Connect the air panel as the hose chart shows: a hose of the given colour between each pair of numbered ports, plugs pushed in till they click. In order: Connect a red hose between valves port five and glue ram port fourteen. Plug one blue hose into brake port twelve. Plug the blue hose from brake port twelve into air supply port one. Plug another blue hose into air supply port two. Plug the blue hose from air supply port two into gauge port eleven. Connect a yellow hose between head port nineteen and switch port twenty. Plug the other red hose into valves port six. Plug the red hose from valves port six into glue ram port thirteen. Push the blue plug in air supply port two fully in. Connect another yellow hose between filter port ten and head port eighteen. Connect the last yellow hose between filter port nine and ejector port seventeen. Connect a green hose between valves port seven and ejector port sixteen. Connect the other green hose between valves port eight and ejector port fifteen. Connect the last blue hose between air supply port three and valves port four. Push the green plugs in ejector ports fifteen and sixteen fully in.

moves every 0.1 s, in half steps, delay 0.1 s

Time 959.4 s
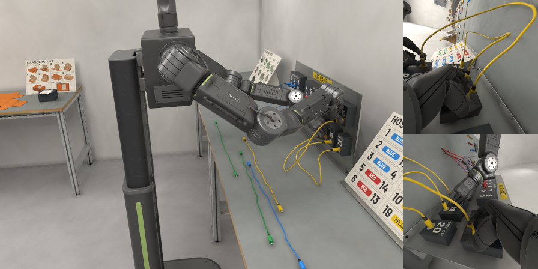C522 R625619556561579511490494599002t515528591i515548593m506538552r492536547l482535543e543593486 L622648586559581497495507600003t516473591i516452593m505462553r492464547l482465542e528596629

Rt500498500i500502500 Lt500502500i499498500l500500499
Rt500498500i500502500 Lt500503500i500498500l499500500
Rt499494501i499507499m500500502r500499501l500499501 L504500502t500506500i500493499m500500501r500500501l500501501
Rt499493501i499509499m500499505r500499504l500499502 Lt499507500i499492499m500501505r500501504l500501503
Rt499496500i499506499m500498506r500499503l500498506 Lt499503500m500500505r500501503l500502507
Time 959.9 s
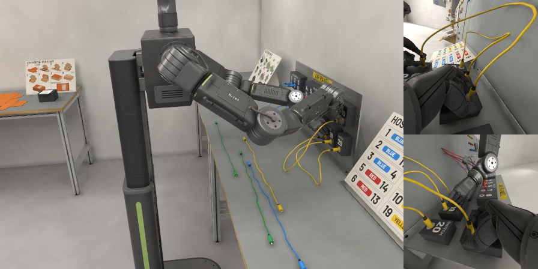C522 R625618556561579511490494599010t514523591i515554593m506538553r492535548l482534543e543593486 L622648586559581498495506600011t515478590i516447592m505462554r492464548l483465542e528595628

Rt500500499m500499506r500499506 Lt499500500m500500505r499501506l499502507
R499500502m500500505l500499505 Li499500500m500500505l498501507
R496494500l500500505 L501492498t500499500r500501504l498500506
R488486497r500500502l499500505 L492482499r500500502l498500506
R471474491499502502500l499501505 L475466503501498503500t500499500l498499506
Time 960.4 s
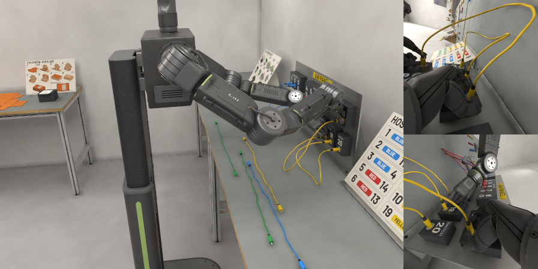C522 R624618556561579511490494599013t514521590i514558592m506536561r492534555l483532550e543593486 L622648587559581497495507600014t514479590i514443592m505463561r492466555l482468550e528596629

R452464480499504502500m500500501 L452450511501496503500m500500501l498498504
R427464466500510500500l500501500 L423436520502492501500l499499503
R408468456500512500500l501499498 L400428528500488500500l501500498
R396480447499518497500l501499497 L387430534501482498500l502500498
R394494442498522499500l500500498e429532426 L382444536501478498500l502500496
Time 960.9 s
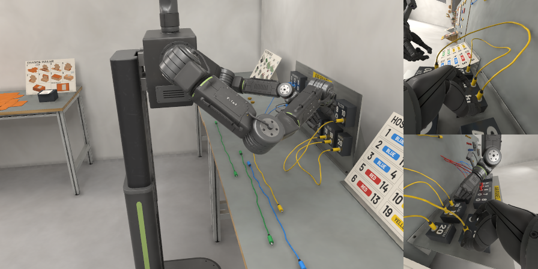C522 R614612550561579507495494600013t514522590i514558592m506536562r492534555l482533552e538595477 L611637590559581501490506599013t515478590i514443592m505463562r492466555l481467554e520595643

R391516438499530497500l500500499 L380466540503472499500l501500498
R389534438499536497500 L379488543503466499500
R388548437497540497500 L377502547503462497500l500500499
R388554437497542497500 L375510546503458497500
R392556436497544497500 L379512548504456495500
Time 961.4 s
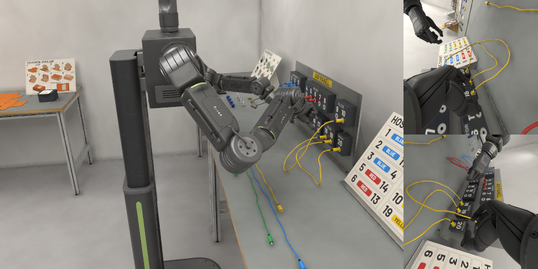C522 R593617538563577493517495598013t514522590i514558592m506536562r492534555l482532551e521602463 L587633599558580516469504595013t515478590i514443592m505463563r492466555l482467551e500596659

R398556437497546497500 L390514548504454495500
R418554441495548496500 L411518548504454495500
R441554443495548496500 L433522548506452496500
R459552447495550496500 L452526549506452496500
R471552449495550496500 L462528551507450494500
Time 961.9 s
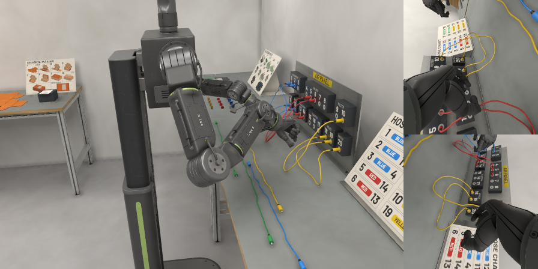C522 R576627525560575473546496589013t514522590i514558592m506536562r492534555l482532551e499610458 L568636609553578534442503582013t515478590i514443592m505463563r492466555l482467550e479600663

R475550449495552496500 L468530552507450494500
R477550450495552496500 L470528553507448494500
R478550448495552496500 L471528551506448496500
R478550448495552496500 L471528551508448497500
R478552448495550496500 L471530551508450497500
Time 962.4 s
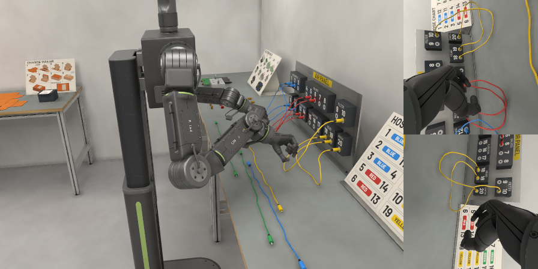C522 R572636516550573454571496571013t514522590i514558592m506536562r492534555l482532551e486616464 L563641619542575551421503561013t515478590i514443592m505463563r492466555l482467550e467607656

R478552448493550495500 L470530553508450497500
R480552449493550495500e446526564 L470530553507450494500
R479550450494552493500e441528582 L470530553507450494500
R475552449495552496500e435526596 L466534551507450494500
R469554449495552496500e441520592 L462538551506450496500
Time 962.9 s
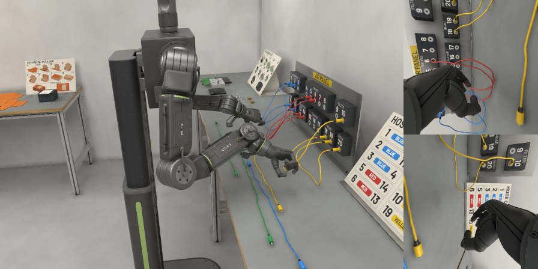C522 R568647504532570436592494540013t514522590i514558592m506536562r492534555l482532551e476621474 L557648630523571566404504529013t515478590i514443592m505463563r492466555l482467550e460613647

R461558447495550496500e450512575 L455548551506450496500e469526438
R458558448495548496500 L452550548506452496500e465530423
R464548457495538496500 L457546536505460498500e469524429
R472536469496528498500 L466534525504470500500e478516448
R482522480498518499500 L478522517504482500500e487510464
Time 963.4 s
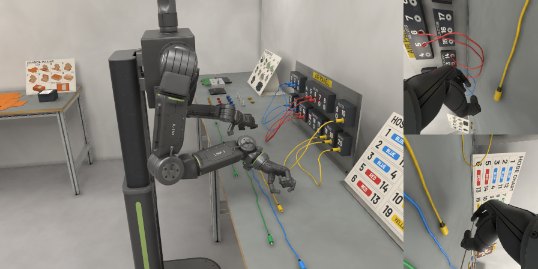C522 R561657494512568428599492510013t514522590i514558592m506536562r492534555l482532551e467623487 L548656640503569572400506498013t515478590i514443592m505463563r492466555l482467550e454618635

R489514489 L487512510503488499500e490508472
L493506506e493506480
R496504498500502500500
hold
L498500499
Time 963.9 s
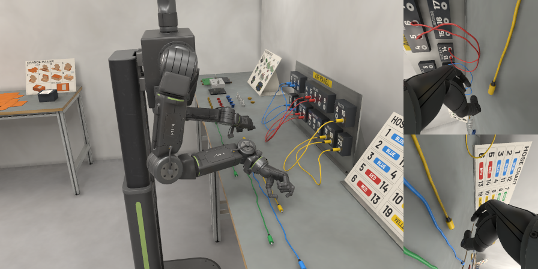C522 R559659492508568427600492504013t514522590i514558592m506536562r492534555l482532551e466623489 L546658642498568573401507491013t515478590i514443592m505463563r492466555l482467550e452619630

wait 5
L500500500
hold
hold
hold
R497520501500496500500i500499499 L501524498500494500500i500501499
R496540505500492500500t501503499i501496498m500500499r500500499l500501499 L502546496500488500500t500499500
R496554505500490500500t501500500i500499500m499500500r499500500 L502560494500488500500i500501500
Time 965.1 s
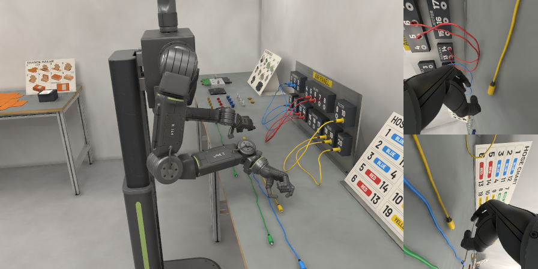C522 R559660492508568427600492504013t514522590i514558592m506536562r492534555l482532551e466623489 L546659642498568573401507491013t515478590i514443592m505463563r492466555l482467550e453620629

R498556504t500504499i500497499m500500499r500500499e509500484 L502558496
R499546502t500500501i500501501m500500501r500500501e515500480 L501546498500496500500
R498534499e517500479 L498534499
Re512500486 L498520499
Rt500499500
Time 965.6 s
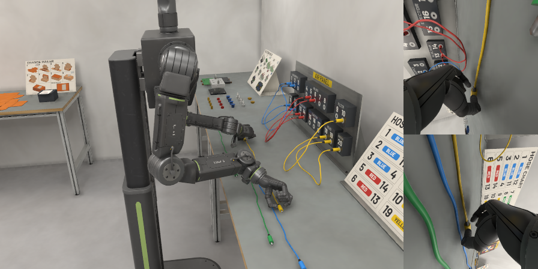C522 R559670493511567427599492508010t515524590i515556591m505536562r492534555l482533550e467623487 L547670641493568573401507485011t515478590i514444592m505463563r492466555l482467550e456622625

R498504499
hold
Rt501498501
Rt501498501
Rt501501501i500497500 Lt502499501i501503500
Rt501504501i500495500 Lt502497501i501505500
Li501505500
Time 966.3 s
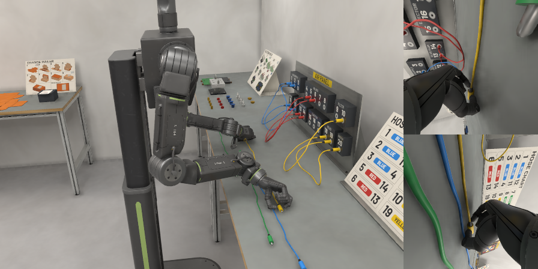C522 R559671493511568427599492508010t513523590i515556592m505536563r492534556l482533550e468623486 L546671641493568573401507485011t513477590i514444592m505463563r492466555l482467550e456622625

Ri501495500 Lt501496501i500505500
Ri500495500 Li500505500
Rt501502500i500495500 Li500505500
Rt501499500i500499500 Lt502498500i501506500
Rt502502499i501496498m500500499r500500499 Lt502500499i501503498
